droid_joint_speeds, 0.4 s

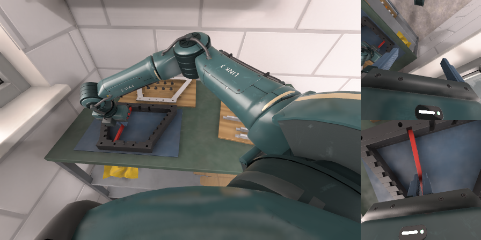R joints 93 11 -112 77 -102 75 109, 556 -73 32, 26 -22 -94, -63 -77 0, 9. L joints 134 48 -108 105 122 -98 55, 398 213 311, 0 0 -100, 0 100 0, 110. Torso joints 394. Base. Head -35 47. Camera 95 -46 472, 56 -39 -73, -57 -82 0

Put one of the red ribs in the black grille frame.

[0.00, 0.00, 0.00, -0.01, 0.01, 0.01, -0.02, 0.78, 0.00, 0.00, 0.00, 0.00, 0.00, 0.00, 0.00, 0.00, 0.000, 0.000, 0.000, 0.000, 0.00, 0.00]
